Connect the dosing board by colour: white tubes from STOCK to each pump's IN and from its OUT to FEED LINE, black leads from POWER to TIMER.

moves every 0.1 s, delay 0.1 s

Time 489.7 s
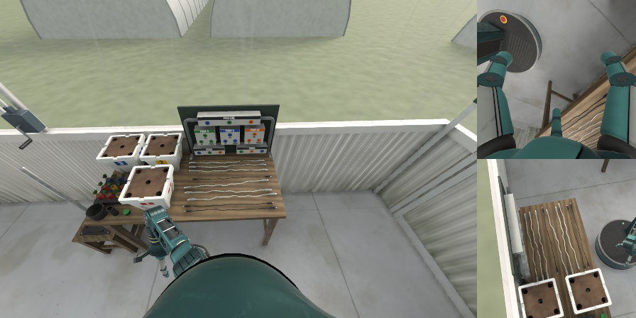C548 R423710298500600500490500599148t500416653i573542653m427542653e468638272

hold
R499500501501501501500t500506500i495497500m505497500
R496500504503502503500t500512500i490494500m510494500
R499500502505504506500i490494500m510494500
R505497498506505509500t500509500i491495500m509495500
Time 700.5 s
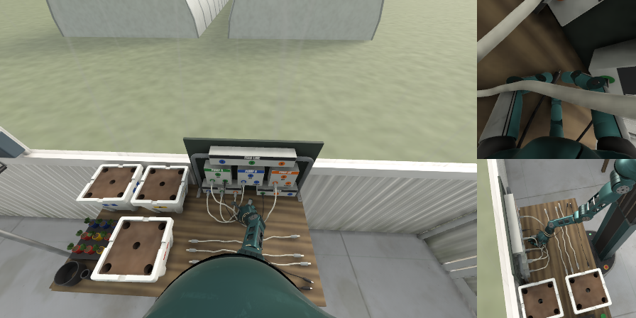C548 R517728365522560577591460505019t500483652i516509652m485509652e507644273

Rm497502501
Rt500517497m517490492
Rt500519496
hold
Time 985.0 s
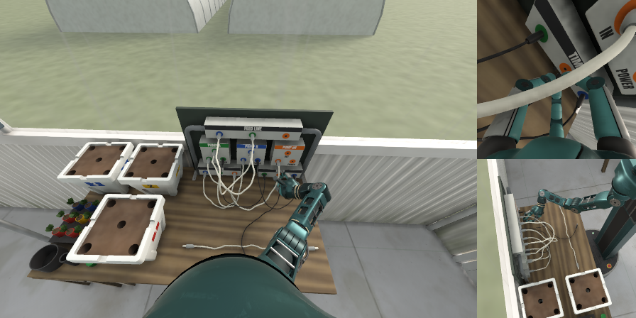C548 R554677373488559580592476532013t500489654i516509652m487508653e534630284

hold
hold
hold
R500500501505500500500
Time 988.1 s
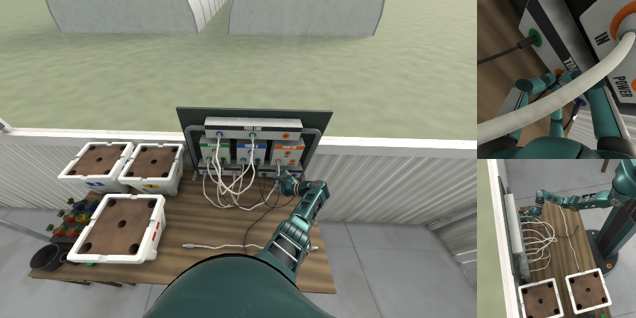C548 R554677378486556582591475533013t500489654i516509652m487508652e536627288

R500501500502501499500t500501500m501500500
R500504499507503500500t500499500i501501500m499500500
R499506499513505500500t500499499i502501500m499501499
R499507499516507500500t500498499i503502500m499501499
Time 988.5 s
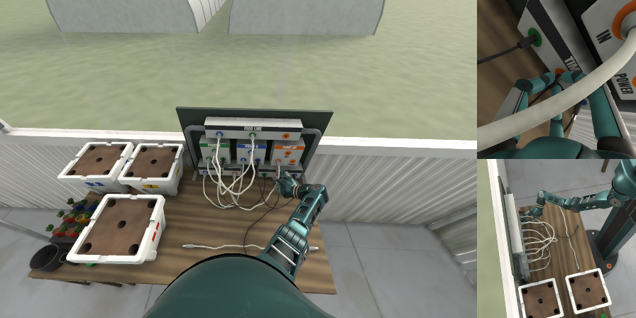C548 R554678377489550586592472528016t500487655i517510652m485508653e535629285

R499507498516507500500t500497500i503502500m498501500
R499507498516507500500t500491499i505503500m495503500
R499507498515506500500t500491498i502501500m495503500
R500504499510504500500t500496498i501500500m498501500
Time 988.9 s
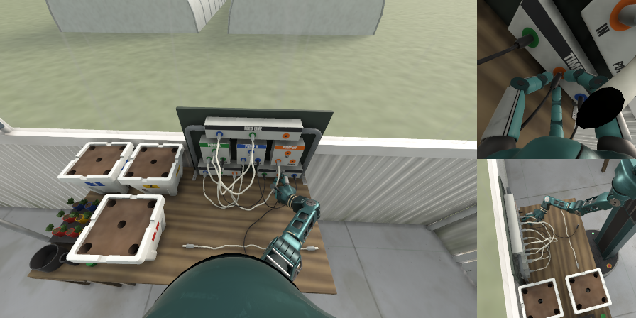C548 R554680377498528596594467511025t500481654i521512652m482510652e530635278

Rt500500499i498499500m501499500
R500500500t500502500i496498500
hold
Rt500503500i498499500m502499500
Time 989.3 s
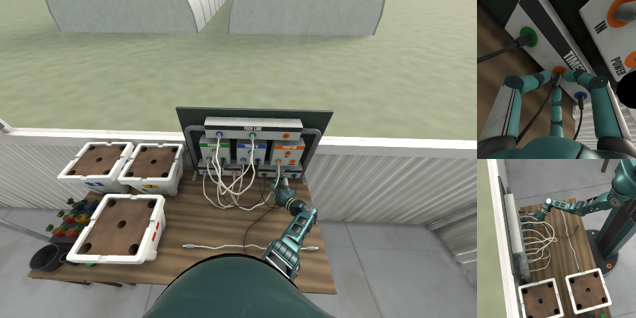C548 R554681377501522598594467507025t500480653i519511652m482510652e529636277

Rt500505500i496498500m504498500
Rt500505500i496498500
Rt500505500i496498500m504498500
Rt500505500i496497500m504498500
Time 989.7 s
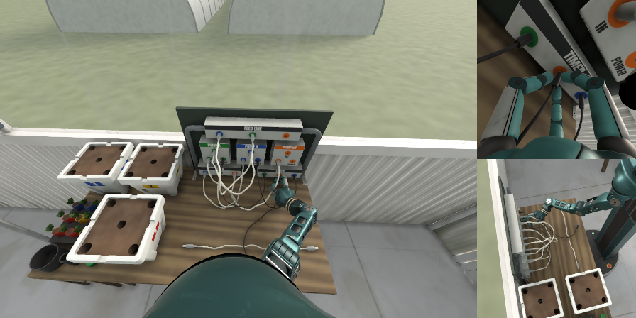C548 R554681377501522598594467507018t500484653i516509653m485509652e529636277

Rt500505500i496497500m504498500
Rt500501500i496497500m504498500
Rt500508496i491495495m509495495
Rt500524485i472484478m528484478
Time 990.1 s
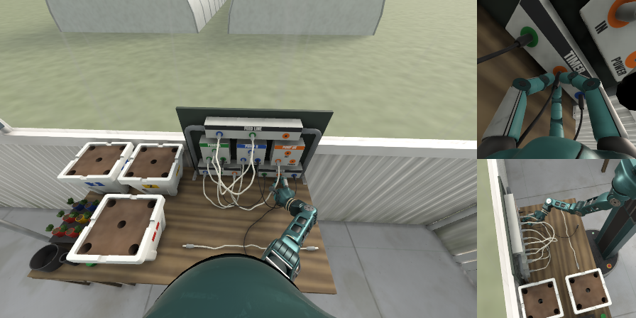C548 R554681377501522598594467507011t500487653i512507653m488507653e529636277

R500500500t500537471i459476456m541476457
Rt500539467i457475449m543475450
R500499501i457475451
R500498503t500537469
